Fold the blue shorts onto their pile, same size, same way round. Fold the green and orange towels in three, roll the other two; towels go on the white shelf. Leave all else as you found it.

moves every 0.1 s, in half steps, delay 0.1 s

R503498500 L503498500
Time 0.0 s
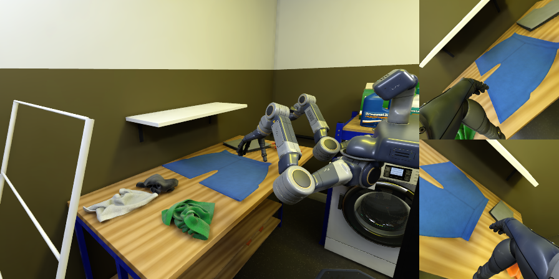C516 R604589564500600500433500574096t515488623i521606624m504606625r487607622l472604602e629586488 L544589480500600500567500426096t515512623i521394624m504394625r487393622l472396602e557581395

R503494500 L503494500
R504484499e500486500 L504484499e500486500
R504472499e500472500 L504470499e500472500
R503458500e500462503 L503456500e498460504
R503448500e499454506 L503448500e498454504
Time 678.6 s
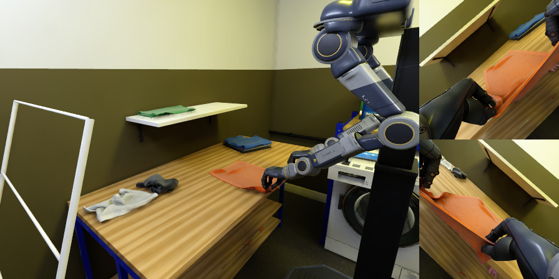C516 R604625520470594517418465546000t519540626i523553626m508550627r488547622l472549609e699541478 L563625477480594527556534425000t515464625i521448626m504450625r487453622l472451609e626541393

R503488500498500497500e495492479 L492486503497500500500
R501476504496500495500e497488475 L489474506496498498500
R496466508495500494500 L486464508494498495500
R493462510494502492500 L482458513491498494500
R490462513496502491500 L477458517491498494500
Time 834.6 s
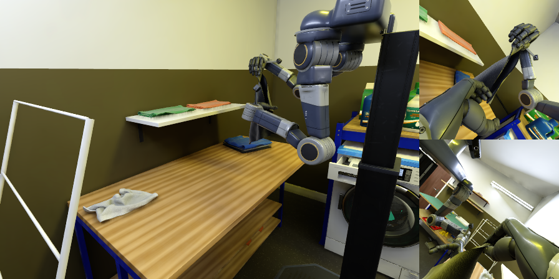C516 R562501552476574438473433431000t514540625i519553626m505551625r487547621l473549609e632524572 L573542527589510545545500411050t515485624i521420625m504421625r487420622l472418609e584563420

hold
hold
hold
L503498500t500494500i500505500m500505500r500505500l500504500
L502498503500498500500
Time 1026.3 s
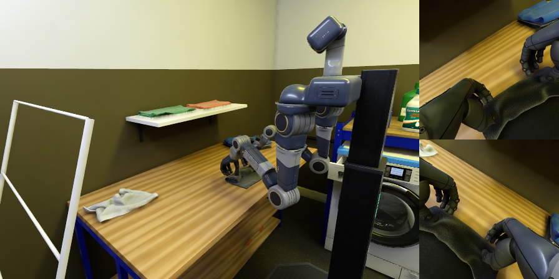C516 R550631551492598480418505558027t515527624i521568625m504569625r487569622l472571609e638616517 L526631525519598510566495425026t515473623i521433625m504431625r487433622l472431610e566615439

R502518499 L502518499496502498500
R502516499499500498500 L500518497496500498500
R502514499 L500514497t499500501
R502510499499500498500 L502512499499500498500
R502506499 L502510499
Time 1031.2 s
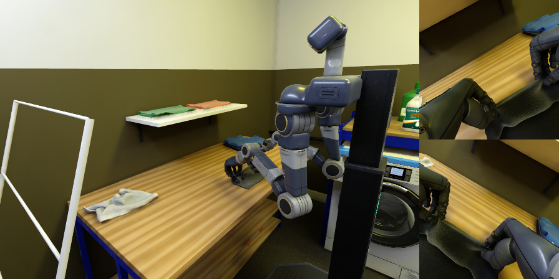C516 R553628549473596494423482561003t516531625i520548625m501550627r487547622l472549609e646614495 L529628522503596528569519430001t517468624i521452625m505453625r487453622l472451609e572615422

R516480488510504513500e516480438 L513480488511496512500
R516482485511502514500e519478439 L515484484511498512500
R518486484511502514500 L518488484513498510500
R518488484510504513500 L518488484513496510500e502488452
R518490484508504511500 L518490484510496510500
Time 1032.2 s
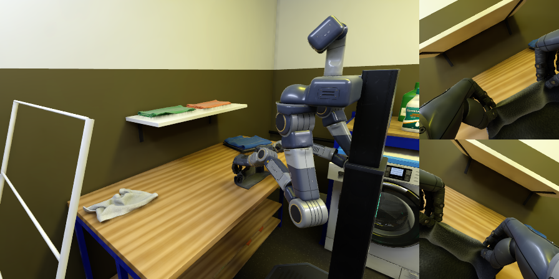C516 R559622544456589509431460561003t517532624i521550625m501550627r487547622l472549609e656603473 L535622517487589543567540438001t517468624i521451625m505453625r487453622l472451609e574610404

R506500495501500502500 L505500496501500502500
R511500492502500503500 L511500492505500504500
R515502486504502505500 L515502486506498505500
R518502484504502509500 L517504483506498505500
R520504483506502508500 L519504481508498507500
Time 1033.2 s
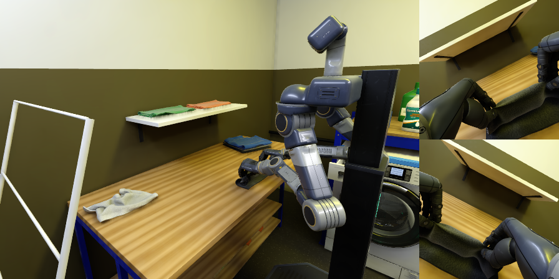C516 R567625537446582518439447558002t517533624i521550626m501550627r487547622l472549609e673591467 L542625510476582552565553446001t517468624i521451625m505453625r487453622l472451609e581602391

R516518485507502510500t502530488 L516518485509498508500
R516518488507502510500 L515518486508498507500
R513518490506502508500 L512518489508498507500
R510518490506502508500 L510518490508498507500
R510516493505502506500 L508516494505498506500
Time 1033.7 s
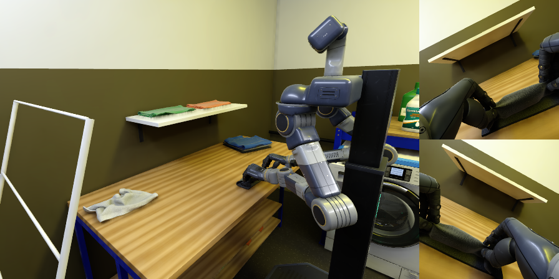C516 R570630534439576525445438556002t517533624i521551626m501550627r487547622l472549609e682588472 L546630507470576558562562451001t517468624i521451625m505453625r487453622l472451609e583599386

R506512495504502505500 L506512495504498505500
R503508498 L503508498
hold
L499502498500500500500
hold
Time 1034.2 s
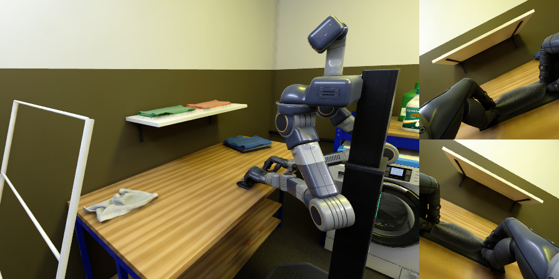C516 R571632533438574526447436555002t517533624i521550626m501550627r487547622l472549609e683588474 L547631506468574560560564453001t517467624i521451625m505452625r487453622l472451609e582599386

hold
hold
L500502500
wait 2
R503498498499500498500 L503500498499500498500
R505498494t500520493i499491496m503496497r499506501l498507502 L506498495496500498500t500480493i499508497m499499499r499493502l498494502
R508496491496498495500t499495500i501518503m501516501r498525503l496525504 L510498493495502496500t499505500i500483503m499477502r498474503l496477504
R512492489492498493500t498473501i500534501m501536500r498540500l499537500 L513496490492502493500t498527501i500466502m499461501r499465501l500464501
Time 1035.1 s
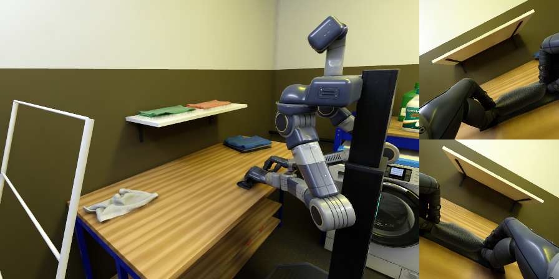C516 R572631532439575525446437556004t517534624i521553626m502553627r487552623l470553610e684586472 L548631506469575559561563452003t517467624i521450626m504449626r487448623l471446610e582598385

R513490488493498490500t498466500i500534499m501536498r501530499l502528498 L513490488490502490500t499533500i499460499m501467499r500470499l502470498
R512490486490496487500m502523497l502517497 L513488488489504488500t499524500i499473497m501481498r502484498l502483496e528482491
R510488490489496486500t500490499i500511498m501509498r502509498l503509497 L511488492486504488500i500487497m500490498r502489498l502490497
R508486494488496484500l502506498 L505486494486504488500m500495500
R502484499487496482500 L502482499485504486500r500496499
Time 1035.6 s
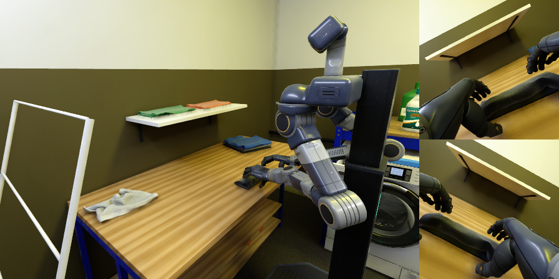C516 R576629529447583517438449559074t515502624i521591626m504591625r487590622l472589609e682581465 L551629502478583551565551444074t515498625i521409625m504409625r488410622l472410609e588595383

R497482502487494482500e453506463 L497480502484504485500
R494478505487494482500e443516467 L495480504483506483500
R494476505486494481500e447526482 L496478505483506483500
R495478506486494481500e454540504 L498478507481506484500
R496482505486496481500e461552524 L498482507481506484500
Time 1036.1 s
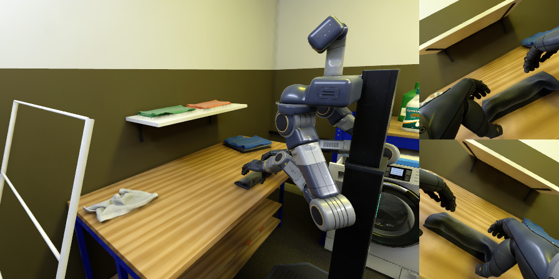C516 R575623529463593503427469561075t515502624i521592626m504592625r488592621l472593608e669586459 L551623502493592537569532434076t515499625i521408625m504408626r487408622l472408608e580602391

R496486505486496481500e464562542 L498486507483506483500
R495490506487496482500e460562547 L495490506484506485500
R492496506489496486500e461550541 L493494508487504490500
R492500506493496490500 L492498509492502493500
R489500508495498494500 L490500510494502495500
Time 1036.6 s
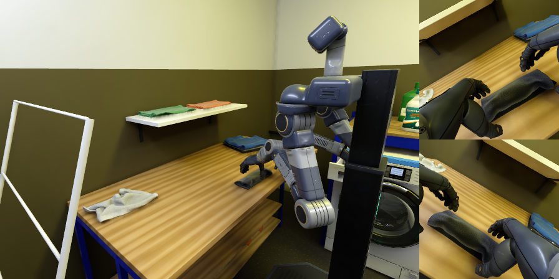C516 R574621530478597491422487561075t515502625i521592626m504592625r488592621l472593608e659600470 L550621504507597524568513428076t515499625i521408625m504408626r487408622l472408608e577610404

R486500511495498494500 L488500511494502495500
R485502514494498495500 L485502514494502495500
R483502517494498495500 L482502516494500495500
R482502516495498494500 L480502517494500495500
R484502515496498495500 L482502516496502495500
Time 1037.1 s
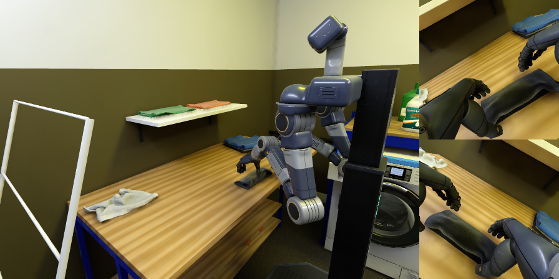C516 R570621534484598486420495560075t515502625i521592626m504592625r488592621l472593608e651609483 L545621508512598517568505426076t515499625i521408625m504408626r487408622l472408608e574614416

R487502512498500497500 L487502512498502497500
R490500510498500497500 L492500509498500497500
L495500504
R500500500
hold
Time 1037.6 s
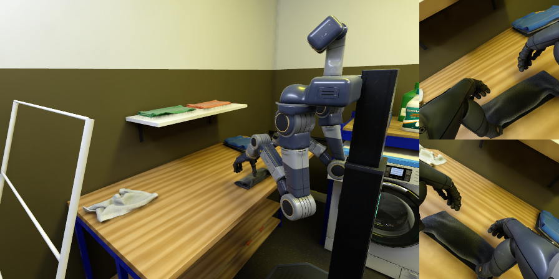C516 R567622537487598483419499559075t515502625i521592626m504592625r488592621l472593608e648612490 L542622510515598515567501426076t515499625i521408625m504408626r487408622l472408608e573615421

hold
hold
hold
R498502497499500498500t500494500i500506500m500506500r500506500l500505498 L502502503497504500500t500506500i500494501m500494500r500494500l500494497
R495506496496498495500 L502506506495506496500
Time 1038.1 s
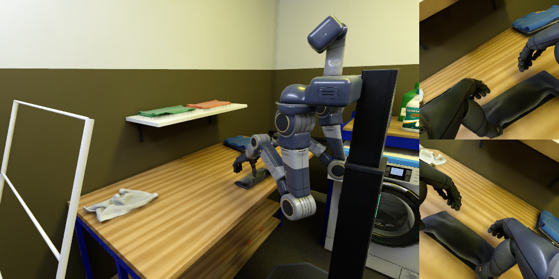C516 R567622536487598483419500559079t515500625i521594626m504593625r488594622l472595607e648612491 L543622511515598514566500425079t515500625i521405625m504407626r487406622l473407608e572615421

R491510494494498492500 L499510508492508493500i500497500
R490512493493498490500 L498512511492510493500
R492514496494498489500 L499516508492510493500
R496516498496500491500 L499518506492510493500
R500518497498500497500 L501518502495506496500
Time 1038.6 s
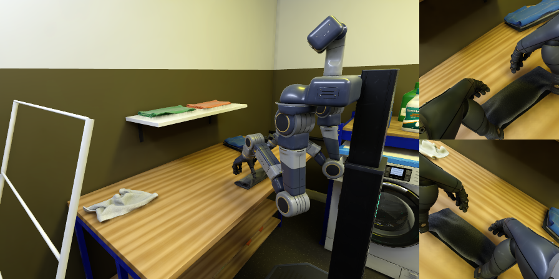C516 R565626535496597478419510558087t515496624i521598626m504597625r488598621l472598606e645615499 L542626513523597505559490420087t515505625i521402626m504402626r487402622l473405607e570616428

R500520497 L502518499
R502520499 L503518498
R502520499500500500500 L500520497
R502520499 L500520500
R500516500 L502518499
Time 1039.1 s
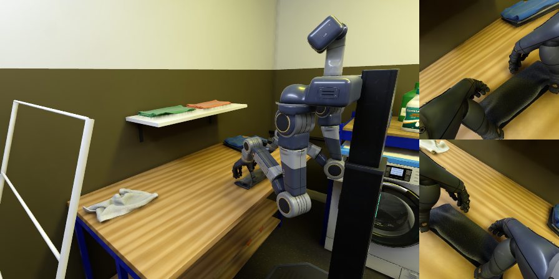C516 R565632535496597477419511558087t515496624i521598626m504597625r488598621l472598606e647614495 L542632513523597504558489419087t515505625i521402626m504402626r487402622l473405607e571615425

R502514499 L502516499
R502510499 L502510499
R502504499 L502504499
hold
hold
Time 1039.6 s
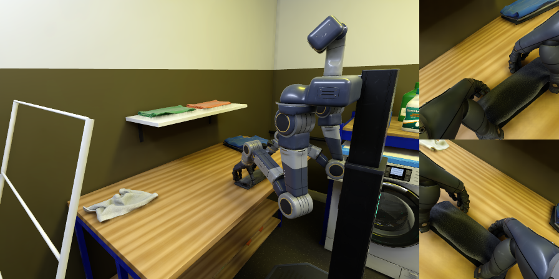C516 R565634535496597477419511558087t515496624i521598626m504597625r488598621l472598606e647613493 L542634513523597504558489419087t515505625i521402626m504402626r487402622l473405607e572615424

hold
Rt500508500i500492500m500492500r500491500l500493503 Lt500493500i500508500m500508500r500508500l499509502
Rt500512500i500488500m500488500r500488500l500490504 Lt500489500i500511500m500511500r500512500l499513502
Rt500511500i500489500m500488500r500488500l500489503 Lt500490500i500511500m500511500r500512500l499513501
Rt500510500i500489500m500488500r500488500l500488501 Lt500490500i500511500m500512500r500512500l500508499
R502500499501500502500t500510500i500489500m500488500r500488500l500489500 Lt500490500i500511500m500512500r500512500l500509499
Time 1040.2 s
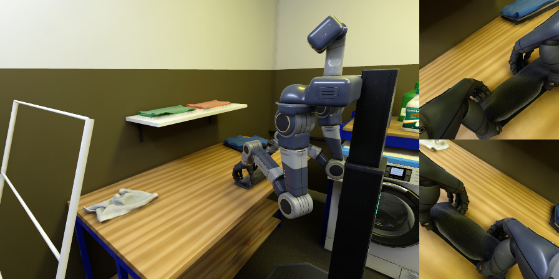C516 R565634535496597477419511558060t515509625i521584626m504583625r488583622l472584610e647613493 L542634513523597504558490419061t515492625i521417626m504416626r487417622l472421609e572615424

Rt500510500i500489500m500488500r500488500l500490499 Lt500491500i500512500m500512500r500512500l500511500
Rt500510500i500488500m500488500r500488500l500490500 Lt500491500i500512500m500513500r500512500l500505500
Rt500510500i500487500r500490500l500490500 Lt500490500i500512500m500511500r500507500l500505500
Rt500510500i500494500m500494500r500495500l500495500 Lt500489500i500506500r500506500
Rt500501499m500499499r500495500l500494500 L502498499501500502500t500498499m500502499r500506500l500505500
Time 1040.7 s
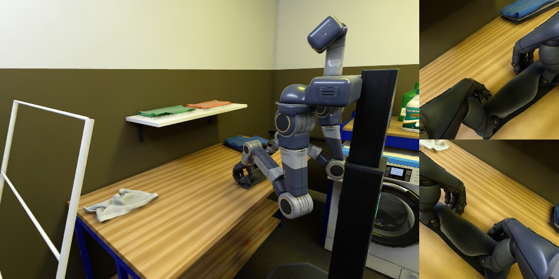C516 R564634535496597478419510558028t515524625i521567626m504567626r488566622l472568609e647613493 L542634513523597504558490419029t515478625i521434626m504434626r487432622l472432609e572615424

R500498497t501511497i499492498m500494499r500493500l500493500 Lt501488497i500509498m500506498r500510500l500508500
Rt502522494i499486496m500491498r500493500 Lt502478493i499515496m500509497l500507500
Rt502528491i499484495m501490497 Lt502473491i499516495m500510497
Ri500488496m501493498r500497500l501497500 Li499512496m500508498r500503499l500503500
Rt501515495i500489497r500497500 Lt502483494i500510496r500503499
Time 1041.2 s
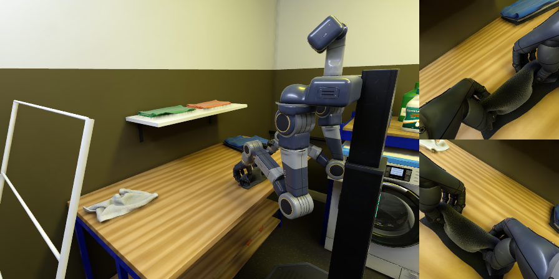C516 R564634535496597477419510558009t516536622i521560624m504560624r488559622l472561609e647613493 L542634513522597505558490419012t515468622i521442624m504440625r487442622l472441609e572615423

R503500500501500502500t501509497i500492498m500496499r500497500l500497500 Lt501488497i500508498m500506499r500504500l500503500
R502500499t500505499i499494499m500497500r500497500l500497500 Lt501492498i500507499m500505499r500505500l500503500
Rt499503499r500497500l500497500 L502498499501498502500t500494499i500505499
Rt499502500i500495499 Lt500495499i500505499m500504499r501504499l500502500
Rt499501500i500496499 Lt500496499i500504499l500502500
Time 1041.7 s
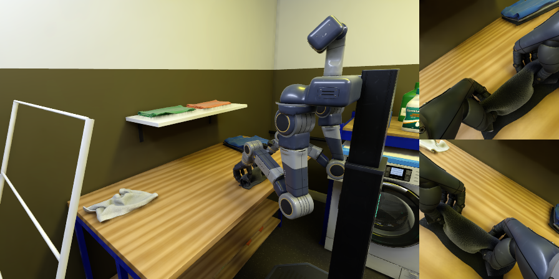C516 R564634535495597478419509558011t516533623i521560625m504559625r488555622l473556609e648613492 L542634513522597505559491420014t515470624i521442625m504441625r487446622l472445609e572615423

Rt499501500m500499500l500499500 Lt500497499i499503499
Rt499501500i500498500r500499500 Lt500497500
Rt499500500 Lt500497500m500502499
Lt500497500i500502500
Rr500499499l500499500
Lr500502500
Rt499501500r500499500 Li500503499l501501500
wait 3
Lt499497500
L503498498
Lm500502500
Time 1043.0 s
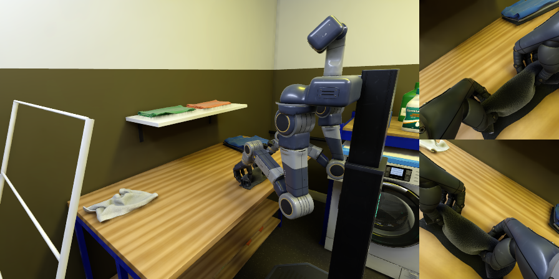C516 R564634535495597478419509558014t515529624i521559626m504559625r488553622l472554609e648613492 L542634513522597505559491420016t516473625i521442626m504442625r488448622l473447609e572615423

Lm500503500r500502499
Lt499496499l500501500
Li500503499r500502499
R502496499502502503500 L502496499503500500500
R502490499504502505500 L503490498505498504500r500502500
R503484498506502508500 L504482495508498507500
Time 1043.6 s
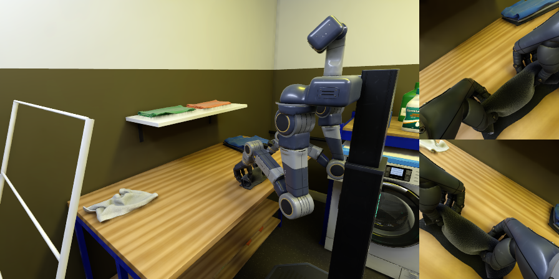C516 R564633535494598479419507558014t515529624i521559626m504559625r488553622l472554609e648612491 L543633513521597506559492420016t516473625i521442626m503443626r487449622l473448609e573615422

R503476498508502511500 L505476496512496509500i500503500
R503470498510502513500 L502472496513496510500
R503468498511502514500 L502468496514496512500t500495499
R502468499511502514500 L503468498516494511500i500503499m501503499l500501500
R502468499511502514500e511484467 L503468498514494509500r500502499
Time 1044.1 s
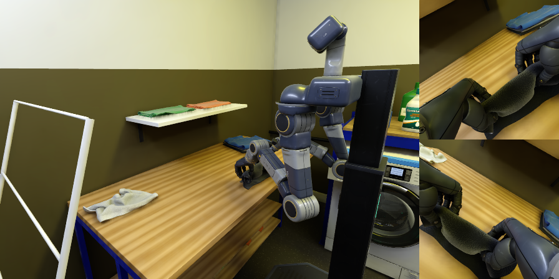C516 R564626535482598487420493560014t515529624i521559626m504558625r488553622l472554609e652609484 L543626512512598518562507422015t515473625i521443626m503443626r487449622l473448609e575614415

R502468499511500514500 L503468498513494510500
R500468500509500516500 L502468499513494510500
R498470501509502516500 L500468500514494512500
R498470504510502513500 L500470500514494512500
R497468502510502513500 L500470500513494510500
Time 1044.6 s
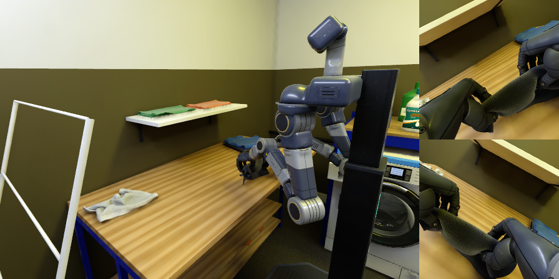C516 R563618536469595497423477560014t515529624i521559626m504559625r488553622l472554609e655606477 L542617513501595531565523428015t516473625i521443626m504444626r487450622l473449609e576612410

R497468502509502516500 L498470501513494510500
R497470502509500516500 L497470502513494510500
R496472505510500513500 L498472501512494509500
R496476505507502510500 L498478501509496508500
R497482502506502508500 L498482501508496507500
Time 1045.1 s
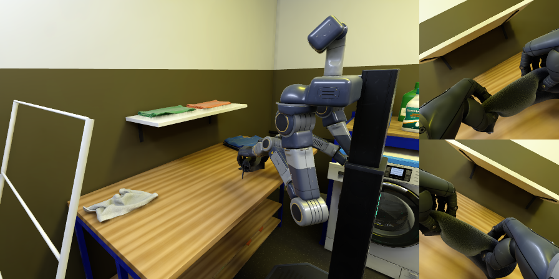C516 R562609537457590505427462557014t515529624i521559626m504559625r488553622l472554609e658603475 L541609514490590542566537435014t515473625i521443626m504444626r487450622l473449609e576611407

R498490501505500506500 L498488501506498505500
R500496500 L500494500
hold
hold
hold
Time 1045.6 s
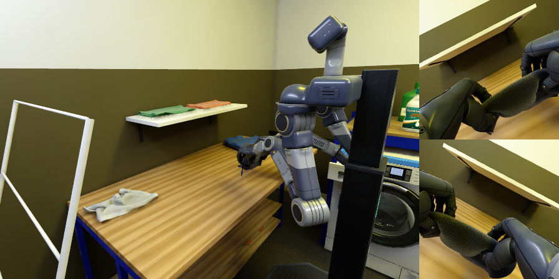C516 R561607538454589508429458557014t515530624i521559626m504559625r488553622l472554609e659603474 L541607514487588545566542437014t515473625i521443626m504444626r487450622l473449609e577611406

hold
hold
hold
hold
hold
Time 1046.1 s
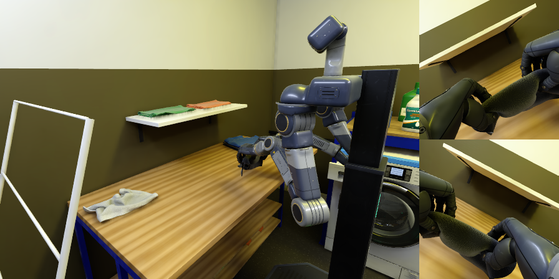C516 R561607538454589508429458557014t515530624i521559626m504559625r488553622l472554609e659603474 L541607514487589545566542437014t515473625i521443626m504444626r487450622l473449609e577611406

hold
hold
hold
hold
hold
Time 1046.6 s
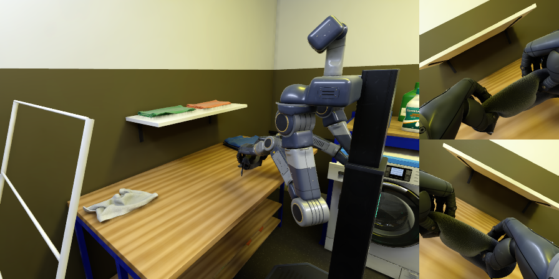C516 R561607538454589508429458557014t515530624i521559626m504559625r488553622l472554609e659603474 L541607514487589545566542437014t515473625i521443626m504444626r487450622l473449609e577611406

R502494499e498494497 L502494499e496496501
R502484499e498484497 L502484499e496486501
R502474499e499472498 L502474499e498474501
R502464499e498466501 L500464500e500466503
R500454500e497464502 L500456500e499464506
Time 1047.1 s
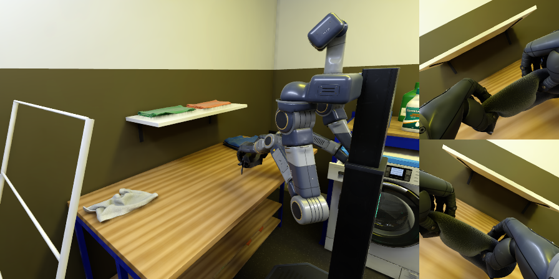C516 R561603537454589507429459557014t515530624i521559626m504559625r488553622l472554609e658598474 L541603514487589545566541437014t515473625i521443626m504444626r487450622l473449609e576606407

R500450500e495464506 L502450499e498462507
R502452499e498464504 L502452499e498462507
R502460499e500462500 L502462499e500462500
R502464499e500462500 L502464499e500462500
R502464499e500462500 L502464499e500462500
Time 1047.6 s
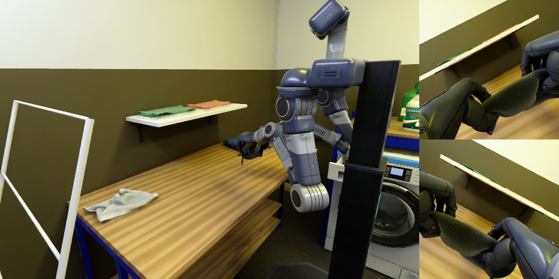C516 R561591537454589508429459557014t515530624i521559626m504559625r488553622l472554609e657588474 L541591514487589545566541437014t515473625i521443626m504444626r487450622l473449609e576596408

R500464500e500462500 L502464499e500462500
R501462502e498462501 L502462499e500462500
R503462500e500462500 L500460500e500462503
R502462499e502460499 L500462500e500462500
R502460499e500462500 L502462499e500460500
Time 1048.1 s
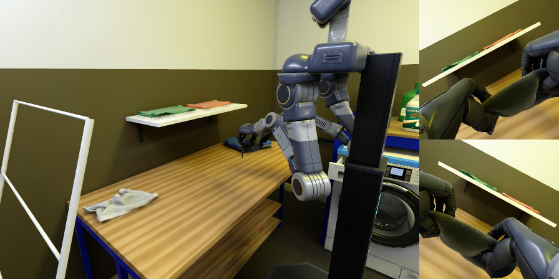C516 R561580538454589508429459557014t515530624i521559626m504559625r488553622l472554609e657577474 L541580514487589545566541437014t515473625i521443626m504444626r487450622l473449609e576585408

R502462499e500462500 L502462499e500460500
R502464499e500460500 L502462499e500460500
R502462499e500460500 L502462499e500460500
R502460499e500460500 L502462499e500460500
R502458499e498462501 L502460499e500462503
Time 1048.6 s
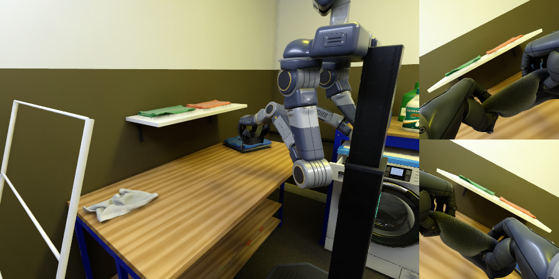C516 R561570538454589508429459557014t515530624i521559626m504559625r488553622l472554609e658566474 L541570514487589545566541437014t515473625i521443626m504444626r487450622l473449609e576574407

R502462499e500462500 L502462499e501462502
R500464500e500462500 L502462499e500462500
R500464500e500460500 L502464499e500460500
R502462499e500460500 L502462499e500460500
R502466499e503458498 L502466499e500460497
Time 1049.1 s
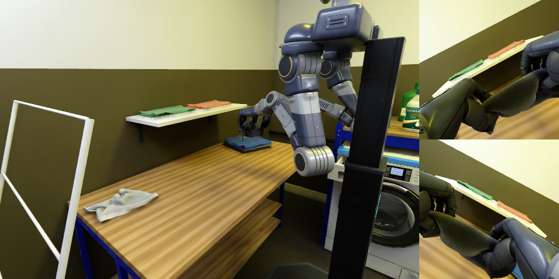C516 R561559538454589508429458557014t515530624i521559626m504559625r488553622l472554609e657556474 L541559514487589545566541437014t515473625i521443626m504444626r487450622l473449609e576564407

R502474499e505458494 L502476499e502460493
R502486499e504474495 L502486499e504476495
Re502492499 Le500494500
hold
hold
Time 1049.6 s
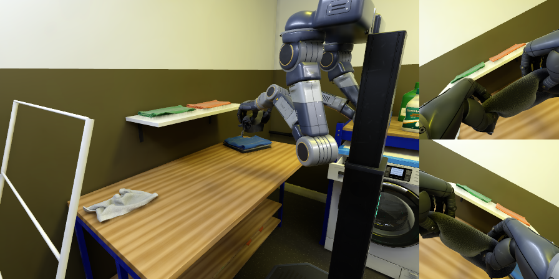C516 R561555537454589508429458557014t515530624i521559626m504559625r488553622l472554609e658550473 L541555514487589544566541437014t515473625i521443626m504444626r487450622l473449609e576558406

L500498500
hold
hold
hold
B503504500
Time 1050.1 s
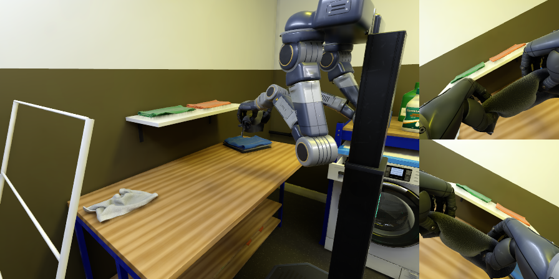C516 R561555538454589508429458557014t515530624i521559626m504559625r488553622l472554609e658550474 L541555514487589545566542437014t515473625i521443626m504444626r487450622l473449609e576558406

B511514501
B520526501
L488502497 B527537501
B532543502
B534545502
